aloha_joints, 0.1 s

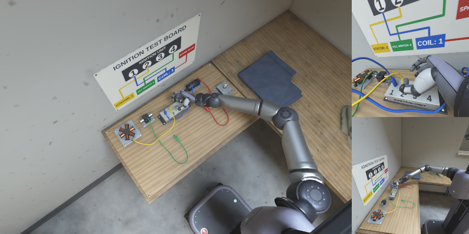R joints 85 45 71 71 13 -10 -33, 673 -104 79, 20 85 -48, 98 -20 5, 15, tips 15 21 91, 15 58 92, 6 37 57, -8 35 50. Torso joints 726. Base. Camera 336 176 1015, 28 -24 -93, -65 -76 1
[1.486, 0.777, 1.238, 1.247, 0.220, -0.169, -0.581, 0.18, 0.015, 0.021, 0.091, 0.015, 0.058, 0.092, 0.006, 0.037, 0.057, -0.008, 0.035, 0.050, 0.726, 0.000, 0.000, 0.000]

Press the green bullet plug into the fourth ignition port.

[1.770, 0.809, 1.028, 1.327, 0.149, -0.245, -0.501, 0.17, 0.014, 0.021, 0.091, 0.015, 0.058, 0.092, 0.005, 0.037, 0.061, -0.008, 0.034, 0.054, 0.726, 0.000, 0.000, 0.000]
